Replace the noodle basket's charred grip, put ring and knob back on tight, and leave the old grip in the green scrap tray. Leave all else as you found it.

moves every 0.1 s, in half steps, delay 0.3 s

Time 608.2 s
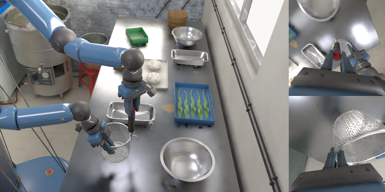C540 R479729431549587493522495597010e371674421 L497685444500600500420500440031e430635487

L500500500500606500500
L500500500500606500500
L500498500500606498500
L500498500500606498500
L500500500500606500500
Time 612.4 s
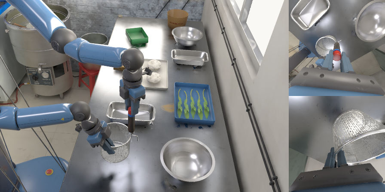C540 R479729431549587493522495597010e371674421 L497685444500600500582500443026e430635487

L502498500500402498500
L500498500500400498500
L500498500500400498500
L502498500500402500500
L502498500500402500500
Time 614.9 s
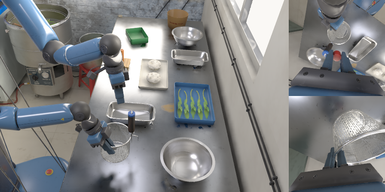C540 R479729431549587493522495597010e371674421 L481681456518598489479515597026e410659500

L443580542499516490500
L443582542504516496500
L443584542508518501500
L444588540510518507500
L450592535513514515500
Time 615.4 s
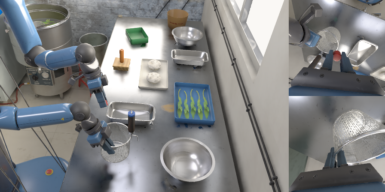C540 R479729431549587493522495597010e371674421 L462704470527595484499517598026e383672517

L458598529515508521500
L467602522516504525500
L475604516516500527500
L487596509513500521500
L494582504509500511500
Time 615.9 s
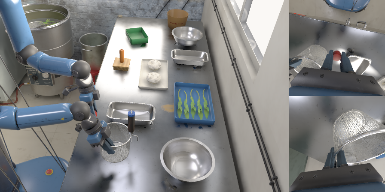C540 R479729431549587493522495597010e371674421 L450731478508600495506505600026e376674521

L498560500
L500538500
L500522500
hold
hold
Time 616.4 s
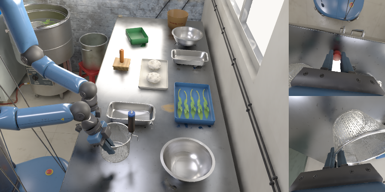C540 R479729431549587493522495597010e371674421 L449749479500600500506500600026e382673518

hold
L498504500500500500516
hold
hold
hold
hold
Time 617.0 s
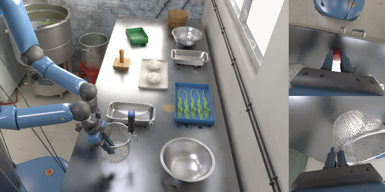C540 R479729431549587493522495597010e371674421 L449749479500600500506500600026e382673518

hold
L500482500
L502456500
L504430500498504498500
L508410495495512492500
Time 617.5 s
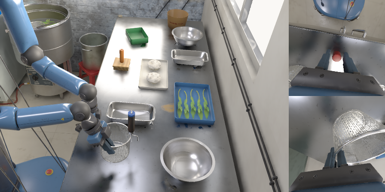C540 R479729431549587493522495597010e371674421 L449747479500600500506500600042e381673518

L515402489495520486500
L523402484495524484500
L533402478495526484500
L542406471493526484500
L552414465493524482500
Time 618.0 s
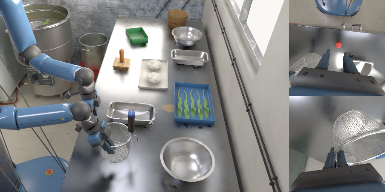C540 R479729431549587493522495597010e371674421 L452724477509599495519503598042e378673520

L559422458495524482500
L565428454495526484500
L569432451493526484500
L571436449493524482500
L571438449493524482500
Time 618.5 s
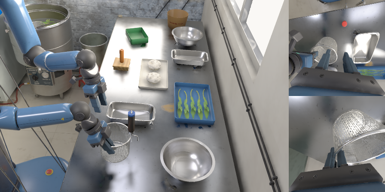C540 R479729431549587493522495597010e371674421 L467701466523596486543503590042e389671513

L573446445493522484500
L578462443495518486500
L573480445497512490500
L557498454
L542510465
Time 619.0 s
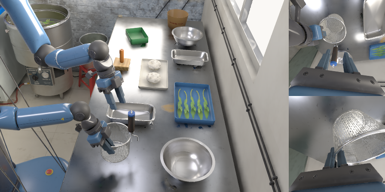C540 R479729431549587493522495597010e371674421 L488686452532591474562500579042e405663504

L527512478
L513506489
L504502498
hold
L500500500498500500460
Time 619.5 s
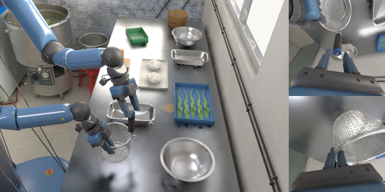C540 R479729431549587493522495597010e371674421 L499687443533590473563500577042e413656498

L500500500500500500460
L500500500500500500460
L500500500
hold
L500500500500500500473
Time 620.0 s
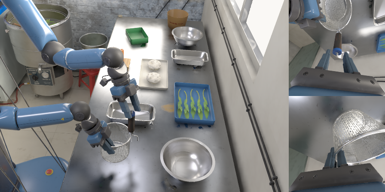C540 R479729431549587493522495597010e371674421 L499687443533590473563500577033e413656498

hold
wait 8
L500486500
L498470504
L483462519500498500500
L464468536500494500500
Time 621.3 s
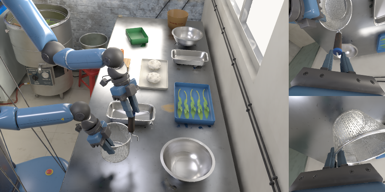C540 R479729431549587493522495597010e371674421 L499685443533590473563500577026e413656498

L445496554502492502500
L438522562500490502500
L440546562500486500500
L443562556500486500500
L449572549500486500500
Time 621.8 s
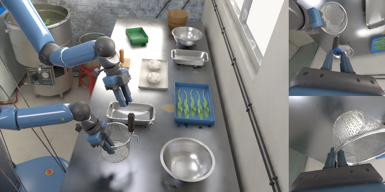C540 R479729431549587493522495597010e371674421 L486684455535590475557500582025e405663505

L455578547502486500500
L457580545502488500500
L457580543500488500500
L461582541500486500500
L466586536500486500500
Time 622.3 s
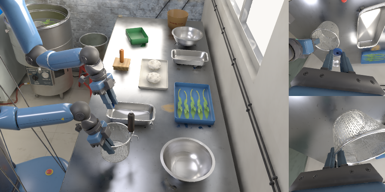C540 R479729431549587493522495597010e371674421 L473705469538590480546500589025e385672517

L472592528500488500500
L479596519500488500500
L489598511
L494596506
L496580502
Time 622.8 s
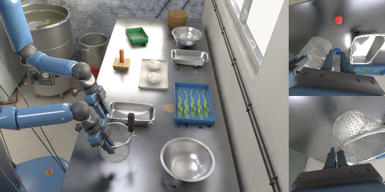C540 R479729431549587493522495597010e371674421 L465727477540590485536500593025e372674524

L498560500
L500540500
L500526500
L500512500
hold
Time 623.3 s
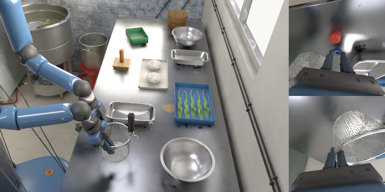C540 R479729431549587493522495597010e371674421 L464748477540590485535500594025e373674523

hold
L498504500500500502521
hold
hold
L500502502500500500500
L502502504
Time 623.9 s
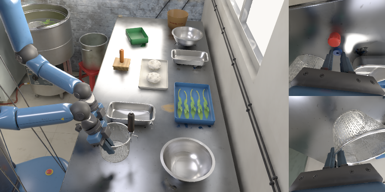C540 R479729431549587493522495597010e371674421 L464749477540590485535500594034e373674523

hold
L502486502
L502458502
L502432500498504496500
L504420496493514492500
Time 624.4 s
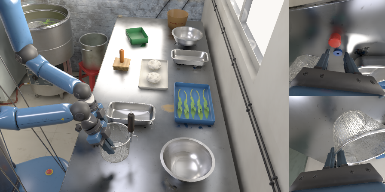C540 R479729431549587493522495597010e371674421 L464748477540590485535500594046e373674523

L507416490489522489500
L515416485485526485500
L523420481485528483500
L529422476485528483500
L534426472485528483500
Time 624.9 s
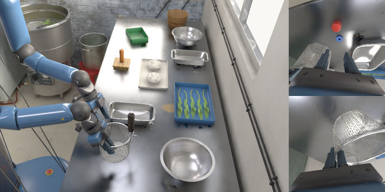C540 R479729431549587493522495597010e371674421 L466729476544586474546503589046e368675526

L542432465485528483500
L548438463485528485500
L552444461485528485500
L553448458485528483500
L553448456485528483500
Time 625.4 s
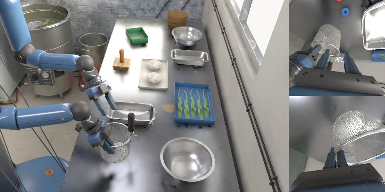C540 R479729431549587493522495597010e371674421 L476706467546572448571505570046e375674524

L553456452485528483500
L553472445485526485500
L546492441489520489500
L536514444
L525526454
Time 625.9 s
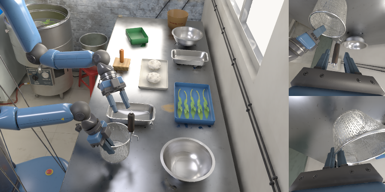C540 R479729431549587493522495597010e371674421 L490695455540558429587502550046e392670519

L514522469
L507514484
hold
hold
L498500502500500500460
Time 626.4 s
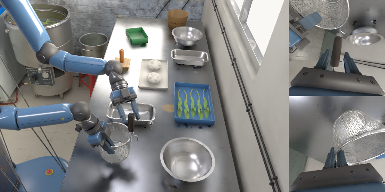C540 R479729431549587494522495597010e371674421 L498699443537554424590500544046e401667514

L500500500500500500460
L500500500500500500460
hold
hold
L500500500500500500464
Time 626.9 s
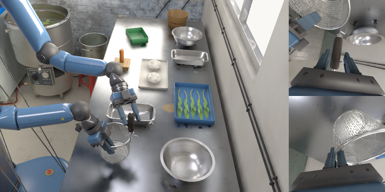C540 R479729431549587493522495597010e371674421 L498699442537554424590500544046e401667514

hold
hold
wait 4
L502480502
L502454502
L502424500
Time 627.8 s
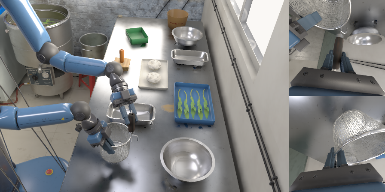C540 R479729431549587493522495597010e371674421 L498699442537554424590500544026e401667514

L500402500
L500392500
R500502498498500500526 L500394506
L492422537504502498500
L485458571510502497500
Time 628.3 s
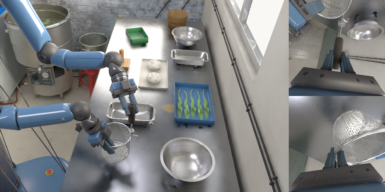C540 R479729431549587493522495597010e371674421 L498678443537554424590500544026e403666513

L478490594514504495500
L475514604520506493500
L473522608524506492500
R498494500 L473522608524506492500
R486472501 L473524608524506492500
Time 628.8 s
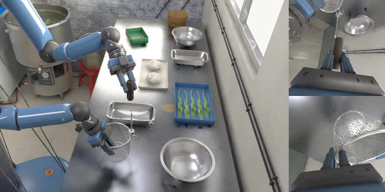C540 R479730431549587493522495597031e371674421 L494667459538559428590493542026e401667519

R472446502 L475524608526506492500
R464422496498492500500 L475522610526506492500
R459410491498484504500 L473522610524506492500
R465410484498478506500 L473522610524506492500
R473416480497472508500 L475522610526506492500
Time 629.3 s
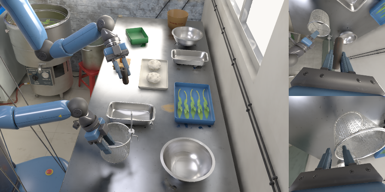C540 R475721431549587493521496598036e366674420 L487674489539571441591478534026e393670527

R482430477497472508500 L477522610526506492500
R488442477498476506500 L475522608524506492500
R493456482498484504500 L477520604524506492500
R495470488498490504500 L478520600522506493500
R497484492500494502500 L479516585520504493500
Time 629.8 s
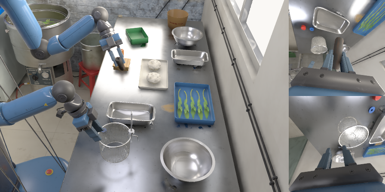C540 R466697426544590503496499600036e366674420 L479680523543580457590463521026e387672532

L482514569516502495500
R498500500 L487510551512502497500
L492506535508502497500
L497504518
L498502506502500500500
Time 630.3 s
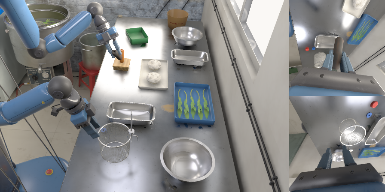C540 R465693424542590504491499600036e368674419 L474684544546583469589455511026e383673534

hold
hold
B500501500
B500507500
B501515500
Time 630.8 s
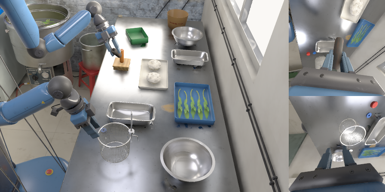C540 R465693424542590504491499600036e368674419 L474684546546584470589455510026e383673534

B502523500
B502529501
B502536501
B502542500
B502547500
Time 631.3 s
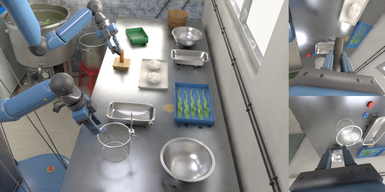C540 R467693433542590505491499600036e369674429 L475684555546584471589455510026e384673544

B503550501
B503553501
B503556501
B503558501
B503558501
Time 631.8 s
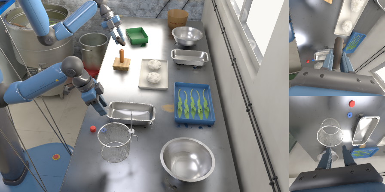C540 R470693463542590505491499600036e373674455 L478684585546584471589455510026e387673570

B503557501
B503555501
B503552500
B503548500
B503544501
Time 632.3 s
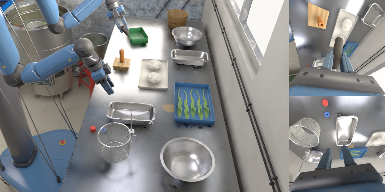C540 R474693496542590504490500600036e377674487 L482684618546584470589455511026e390673602

B502538501
B501532500
B501526500
B501519501
B501511501
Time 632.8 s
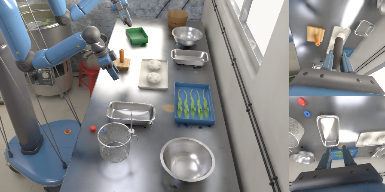C540 R477693518542591504490500600036e379674510 L484685640546584470589455511026e393673625

hold
hold
hold
hold
hold
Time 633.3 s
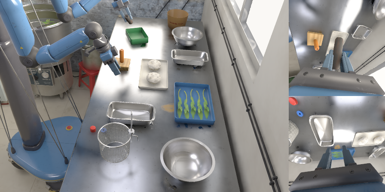C540 R477693522542590505490500600036e380674516 L485684644546584471588455511026e393673631

hold
hold
hold
hold
L500500502502500500500
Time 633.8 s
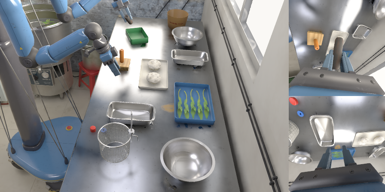C540 R477693522542590505490499600036e380674516 L484684644546584471588455511026e393673631

L503508522508504502500
L508518546516510503500
L512526567524514503500
L514532579530516502500
L517532583532516504500
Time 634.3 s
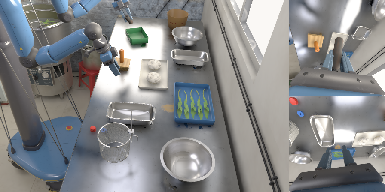C540 R477693521542590505490499600036e380674516 L485686649544586474589455505026e395672632

L516532581532518504500
L514532581532518504500
L514536581532516504500
L514540579532516504500
L516544577532518502500
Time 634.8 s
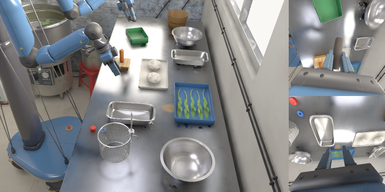C540 R477693521542590505490499600036e380674516 L490697674538593495589462475026e402670638

L514548573530518502500
L514552571532516504500
L514556567532516504500
L513560559532516502500
L511560553530516502500
